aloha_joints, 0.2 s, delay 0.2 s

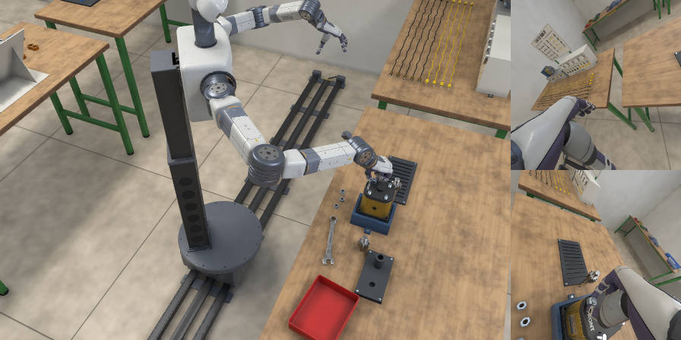R joints 94 78 -105 94 87 -42 5, 567 -450 180, 0 0 -100, 98 22 -1, 4, tips 15 34 124, 16 61 125, 6 44 63, -10 41 57, -22 41 51. L joints 69 45 -52 108 52 -93 49, 590 205 298, 0 0 -100, -100 0 0, 96, tips 15 12 123, 21 -106 124, 4 -106 125, -13 -107 122, -28 -104 102. Torso joints 816. Base. Camera 9 -1438 1372, 9 68 -73, 99 -17 -3
[1.202, 0.777, -0.913, 1.889, 0.900, -1.619, 0.858, 1.00, 0.015, 0.012, 0.123, 0.021, -0.106, 0.124, 0.004, -0.106, 0.125, -0.013, -0.107, 0.122, -0.028, -0.104, 0.102, 1.640, 1.353, -1.835, 1.632, 1.521, -0.735, 0.082, 0.04, 0.015, 0.034, 0.124, 0.016, 0.061, 0.125, 0.006, 0.044, 0.063, -0.010, 0.041, 0.057, -0.022, 0.041, 0.051, 0.816, 0.000, 0.000, 0.000]

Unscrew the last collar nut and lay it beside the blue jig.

[1.202, 0.777, -0.914, 1.889, 0.899, -1.618, 0.858, 1.00, 0.015, 0.012, 0.123, 0.021, -0.106, 0.124, 0.004, -0.106, 0.125, -0.013, -0.107, 0.122, -0.028, -0.104, 0.102, 1.507, 1.255, -1.677, 1.332, 2.123, -0.982, -0.980, 0.00, 0.016, 0.045, 0.120, 0.017, 0.048, 0.120, 0.006, 0.045, 0.063, -0.010, 0.043, 0.056, -0.021, 0.041, 0.051, 0.817, 0.000, 0.000, 0.000]
